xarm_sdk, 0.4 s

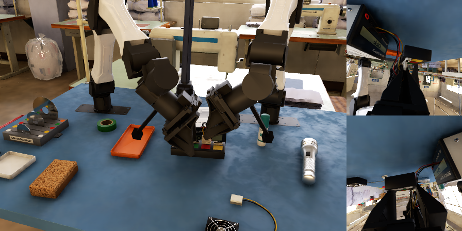R 388 59 871, 1 74 -67, -100 2 1, 47. L 376 100 901, -3 -80 -60, 100 -2 -1, 6. Camera 1006 108 1255, -89 -13 -43, -15 99 0
right.set_servo_cartesian([388.2, 58.8, 870.6, 179.2, 47.9, -91.7])
right.set_gripper_position(537)
left.set_servo_cartesian([376.4, 100.5, 900.6, -179.1, 53.2, 89.3])
left.set_gripper_position(66)

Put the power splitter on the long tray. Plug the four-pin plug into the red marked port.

right.set_servo_cartesian([388.2, 58.1, 870.1, 178.9, 47.6, -92.0])
right.set_gripper_position(424)
left.set_servo_cartesian([376.4, 100.3, 898.6, -179.4, 53.8, 89.0])
left.set_gripper_position(0)
